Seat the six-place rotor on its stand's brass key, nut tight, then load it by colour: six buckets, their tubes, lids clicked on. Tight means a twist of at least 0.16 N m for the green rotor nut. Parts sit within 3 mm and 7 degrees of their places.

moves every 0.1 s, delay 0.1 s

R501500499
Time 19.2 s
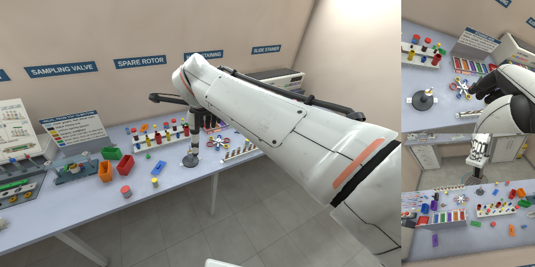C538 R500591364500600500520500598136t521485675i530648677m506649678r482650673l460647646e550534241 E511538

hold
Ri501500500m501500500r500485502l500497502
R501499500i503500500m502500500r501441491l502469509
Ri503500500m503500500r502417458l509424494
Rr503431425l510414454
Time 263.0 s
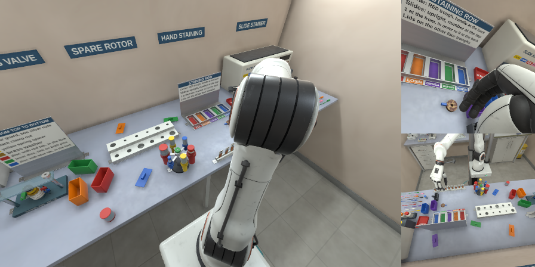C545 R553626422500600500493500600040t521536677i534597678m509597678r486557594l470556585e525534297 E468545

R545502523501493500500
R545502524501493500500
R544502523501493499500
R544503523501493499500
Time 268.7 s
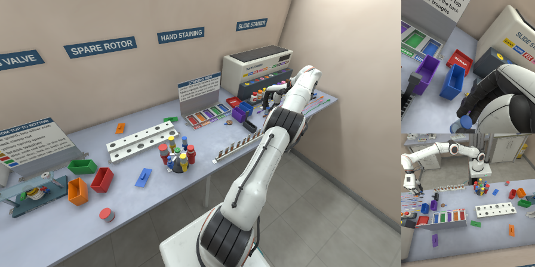C545 R607640452500600500464500593015t520546676i534583679m509583678r486558583l470558575e563579340 E468545

R478470484500504500500t502516496r500502497l500501497
R473482481499505500500t503518495m500493497
R470489479499506500500t503520494i498489496m500492496r500502499
R465492476500507500500r499502499
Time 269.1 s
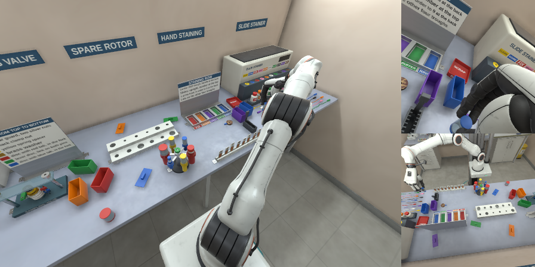C545 R597629446500600500470500595015t520546677i534582678m509583678r486559580l469559572e555562332 E468545

R462494472500508500500
R458495470499508501500i497489496
R457496469499509501500
R456496468499509500500
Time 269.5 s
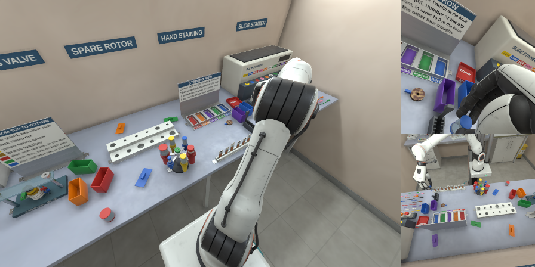C545 R580627434500600501482499598015t520546677i534582678m509583677r485561579l469559572e542545317 E468545

R456496469499508500500
R456496469499508500500
R456496469499509500500
R457496470499508500500
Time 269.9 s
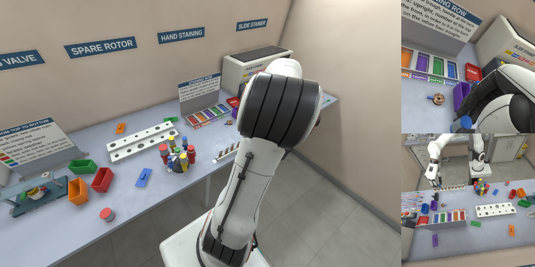C545 R561626421500600501496499600015t520546677i534582678m509583677r485561579l469559572e528535299 E468545

R457496469498508501500
R457496470498509501500
R457496470499509500500
R456496469499508500500
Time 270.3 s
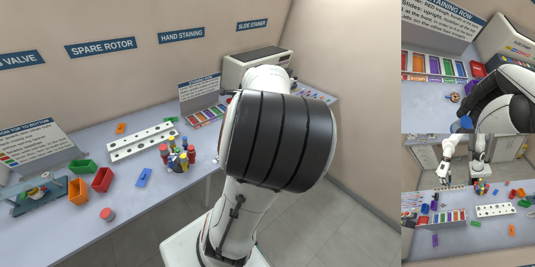C545 R542624408500600501510499599015t520546677i534582678m509583677r485561579l469559572e519531281 E468545

R457495470499508500500
R457496470498509500500
R457496470498509501500
R457496471498508501500
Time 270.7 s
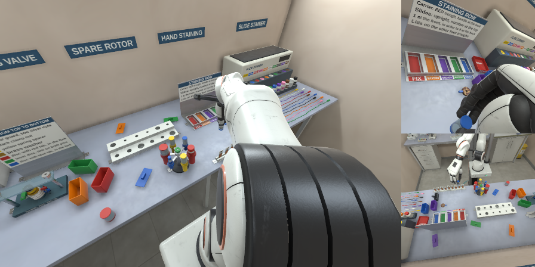C545 R524623394501600501524499597015t520546677i534582678m509583677r485561579l469559572e517532262 E468545

R457496471498508501500
R458496471498509500500
R457497470498509500500
R457496471498509501500
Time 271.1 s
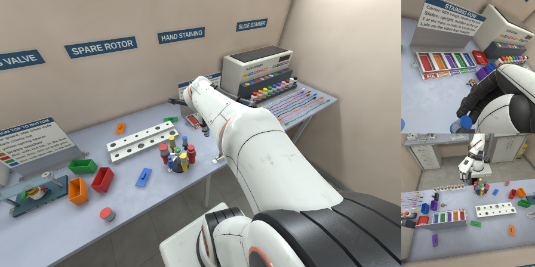C545 R505621381501600502537498593015t520546677i534582678m509583677r485561579l469559572e523535251 E468545

R457496471498508501500
R457497471498508500500
R456497470498509500500
R456497470497509501500
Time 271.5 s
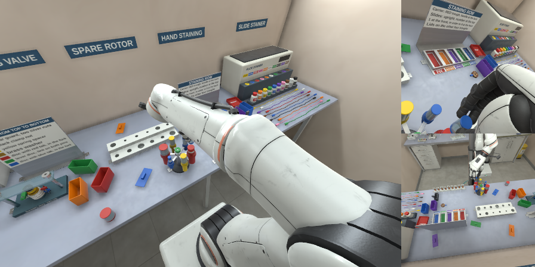C545 R486619368501600503549497587015t520546677i534582678m509583677r485561579l469559572e533536253 E468545

R456497470497509501500
R460500473497508501500
R466505477497506501500
R479510486498504500500
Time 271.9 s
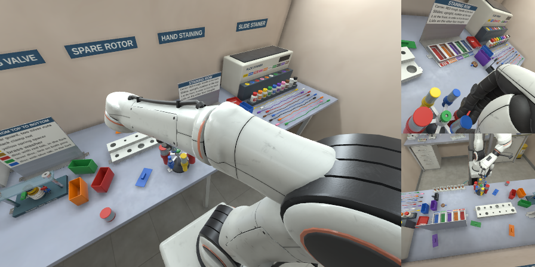C545 R469619356500600502560498580015t520546677i534582678m509583677r485561579l469559572e534533263 E468545

R491511495498502500500
R498508499
Rt504517495i498490497m499494498
Rt503514496i498491497m500496499
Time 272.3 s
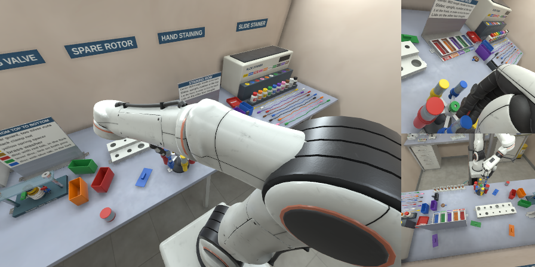C545 R465623353501600501562499579015t520546677i534582678m509583677r485561579l469559572e530532268 E468545

hold
Rm500495498
hold
R501500500
R501501501
hold
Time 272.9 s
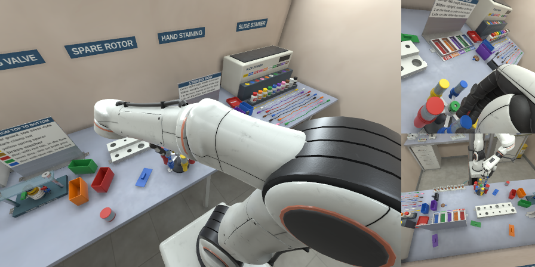C545 R465623353500600500562500579015t521546677i534583679m509583678r485561579l469559572e530532268 E468545

hold
R501499500
hold
R501501500
R501505500502500501500
R502510500
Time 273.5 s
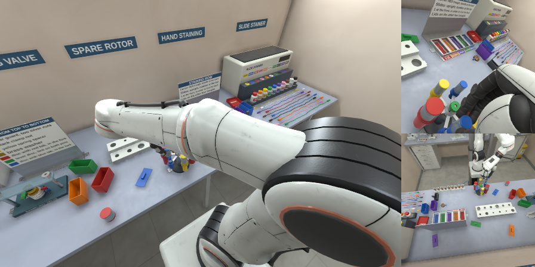C545 R465623353500600500562500579015t521546677i534583679m509583678r485561579l469559572e530532268 E468545

R502514500502500500500
R501517500
R500517500
R501515500
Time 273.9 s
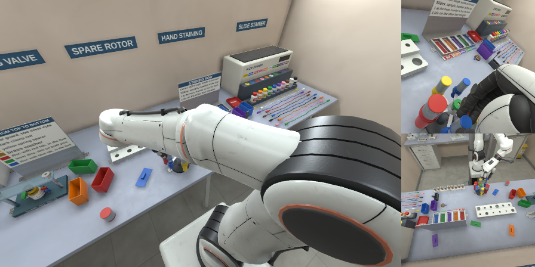C545 R465629354500600503562498579015t521546677i534583679m509583678r485561579l469559572e530532268 E468545

R501512500t502515496i498490497m500494498
R501508500
R500507500
R500505500t502514497m500495498
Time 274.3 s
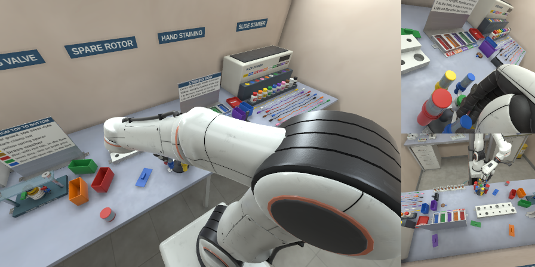C545 R465635354500600503562498579015t521546677i534583679m509583678r485561579l469559572e528532269 E468545

hold
hold
R501500500
hold
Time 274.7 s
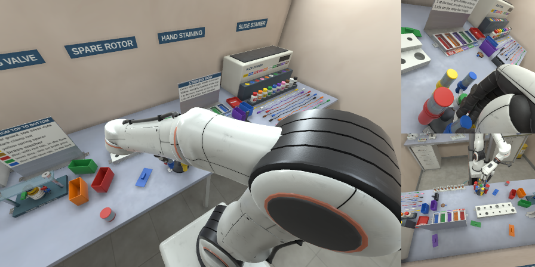C545 R465636354500600503562498579015t521546677i534582679m509583678r485561579l469559572e527532270 E468545

hold
R501504500t502517495i498489496m499493497
R501509500t503525491i497485494m499490495l501500501
R501512500t503529490i496484494m499488495
R501514499t504532488i496483494m499488495
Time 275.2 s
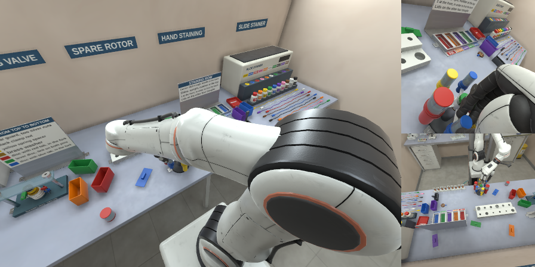C544 R465637354500600503562498579014t521546677i535581678m508582677r485561579l469559572e527532270 E468545

R502513499t505536486i496482493m499486493
Rt506537485i496481493m500485493
R502508500
R502504500
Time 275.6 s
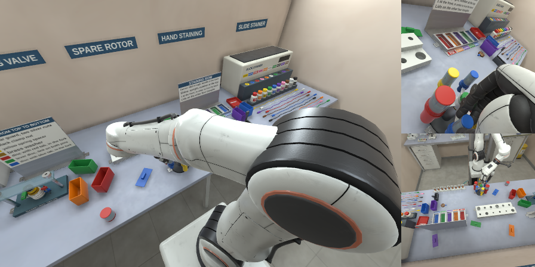C544 R465638354499600504562497579013t520547676i535581678m508582676r485561580l469560573e527532271 E468545

R501498500l500500499
R501492500
R501489500
R501490500t504529489i495483493m499487493r500501499
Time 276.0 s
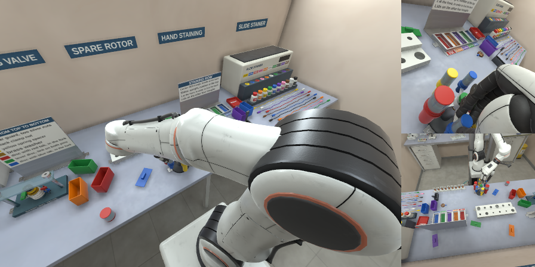C545 R465636353500600503562498579013t520548676i535582679m509582677r485561579l468560572e528532270 E468545

Rt504525492i496485495m499489495
R500498501
Rt504527491i496484494m500488495
Rt504531489i495482493m500486494
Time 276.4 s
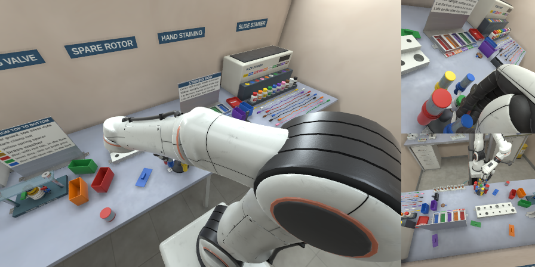C545 R465634354500600503562498579013t520548676i535582679m508582677r486561579l468560572e528532269 E468545

Rt505535487i495480492m500485493
Rt505536485m499484492
R501501500
R501504499
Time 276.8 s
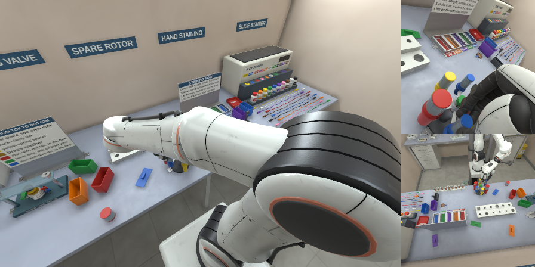C545 R465634354500600503562498579013t520548676i535582679m509582677r486562579l468560572e528532269 E468545

R501506499
R500507499
R500507499
R501504499501500500500
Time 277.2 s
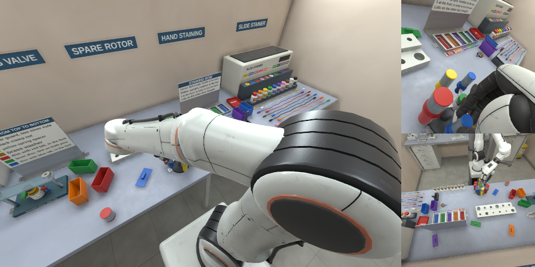C545 R465636353500600503562498579012t520549676i535582679m508582677r486562579l468560572e528532270 E468545

Rt505531489i495481493m500485493
Rt504524492i496484494m500489495
hold
hold
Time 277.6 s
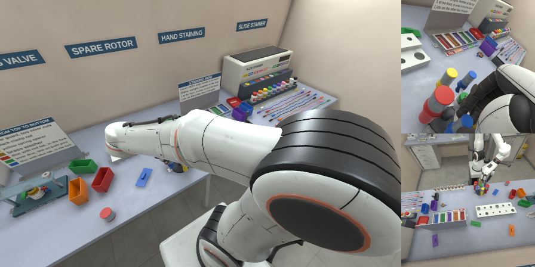C545 R465637353500600504562497579013t520548676i534582679m508582677r486562579l468560572e528532270 E468545

Rt503517495i498490497m500493497
Rt501504499i499498499m500498499
R500499500t500499500i500501500m500501500
R500498500t500499500i499502500m500501500
R501493500t500499500i500502500m500502500
R500486500t500498500i500502500m500502500
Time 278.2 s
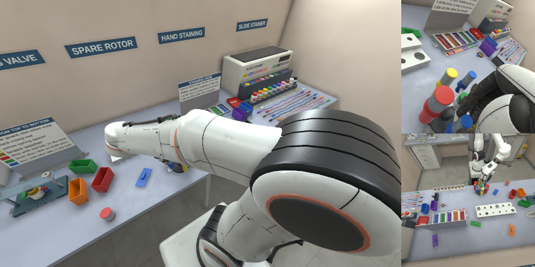C545 R465637353500600504562497579017t520545677i535584679m508584678r486562579l468560572e528532270 E468545

R496476496500498500500t500494500i500508500m500507500r500499502l500499502
R488470491499495500500t501492500i499511499m501511500r501495505l501497507
R476479481499490500500t501495500i499508499m501508500r500499507l501498505
R465494472499485500500i499503499m501503500r500499505l502498508
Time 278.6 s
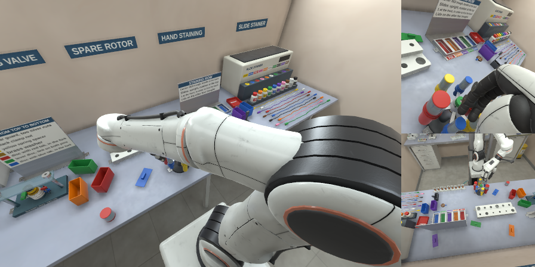C545 R463627351500600504559497581030t520540677i534592679m508591678r486559581l468558574e531532268 E468545

R460502468499483499500t501500500r500499509
R459503468499483500500i500499500l501499506
R459504467498483500500r500498504l500500503
R460504467498483500500t500501500r500500502l500500502
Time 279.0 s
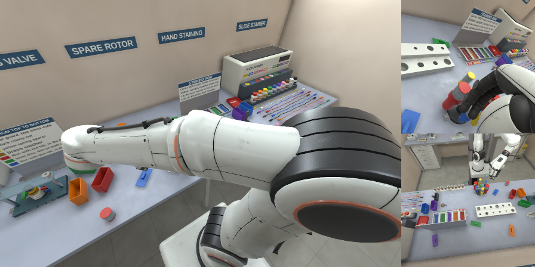C545 R447626338501600504539496592035t521538677i533595678m509594678r486557591l470556583e531532272 E468545

R459504466498483501500
R459503467498483501500
R459503467497482501500
R460504468497482501500
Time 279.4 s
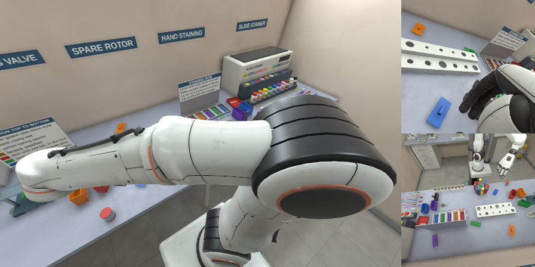C544 R429627324501600503515497599034t521539677i534594678m509594678r486557593l469556584e525531275 E468545

R461508469498483501500
R463515470498484501500
R469527474498487502500
R477537481498490502500
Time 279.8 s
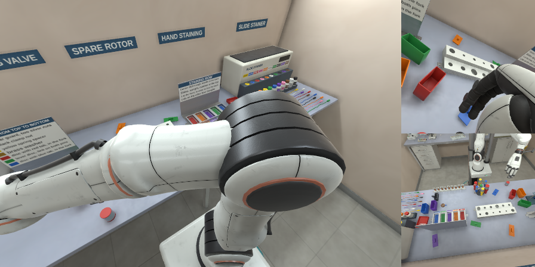C544 R412631310502600501489499599034t521539677i534594678m509594678r486557593l470556584e516531276 E468545

R488543489499494501500
R496541496
R500532499499499502500
R501520500
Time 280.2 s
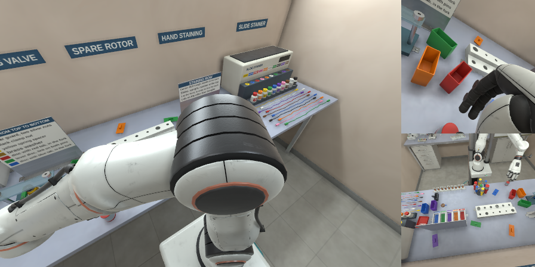C544 R405648304501600501480499598034t521539677i534594678m509594678r486557593l470556584e505532276 E468545

R502509501
hold
hold
hold
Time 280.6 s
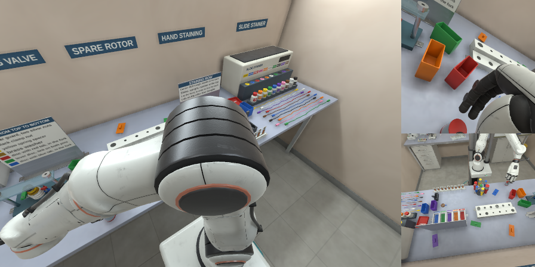C544 R405654304500600500479500598034t521539677i534594678m509594678r486557593l470556584e503532276 E468545

R502504499t500497500i500503500m500503500
R503509498500501500500t500492500i500508500m500508500
R503514498t500490500i500510500m500510500
R503517498t500492500
